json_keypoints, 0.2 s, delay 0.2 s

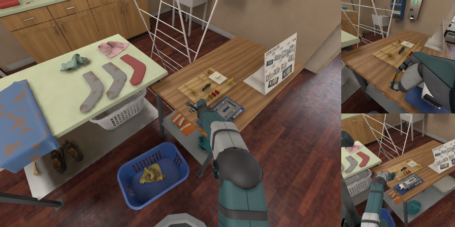R 127 780 104, -40 37 -84, 68 73 0, 18, tips 15 24 124, 15 69 125, 7 45 62. Base. Head 85 55. Camera -54 245 825, 5 57 -82, 100 -9 0
{"arm": {"points": [174.1, 735.7, 204.9, 113.6, 766.0, 104.0, 139.8, 793.9, 103.9], "thumb": [15.0, 23.8, 124.2], "index": [14.9, 68.8, 125.1], "middle": [6.7, 45.2, 62.5]}, "base": [0.0, 0.0, 0.000], "head": [1.482, 0.958]}

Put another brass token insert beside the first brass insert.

{"arm": {"points": [231.0, 715.5, 206.9, 180.0, 753.4, 104.4, 196.8, 769.1, 104.5], "thumb": [16.0, 39.6, 120.4], "index": [17.0, 53.3, 121.1], "middle": [6.8, 45.2, 62.4]}, "base": [-0.1, 0.0, 0.001], "head": [1.481, 0.959]}
